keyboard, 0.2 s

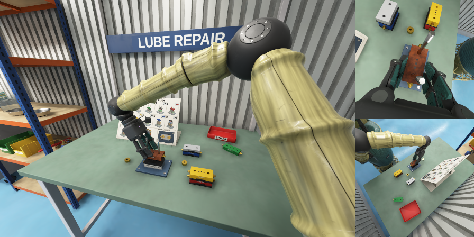R -130 340 450, 48 87 -11, -23 0 -97, 44. Base. Camera 435, 0 38 93, 100 0 0

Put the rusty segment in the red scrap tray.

> r30 x10
